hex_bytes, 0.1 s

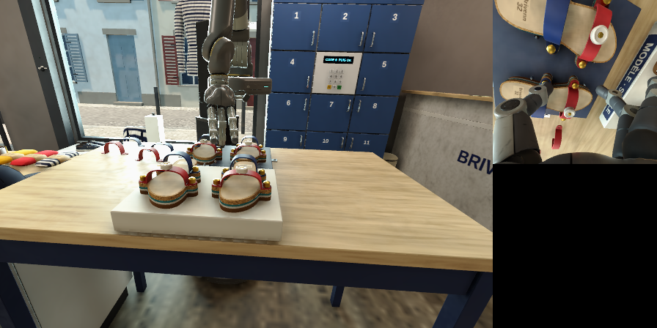R -83 199 754, 3 99 -14, 20 -15 -97, 80, tips 0 -53 176, 30 124 157, 0 51 178, -30 125 157. Base. Camera 284, 1 36 93, 100 -3 0

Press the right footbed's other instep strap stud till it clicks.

7FD7FA82A800800800780800800800800800800800800800800800800800800800
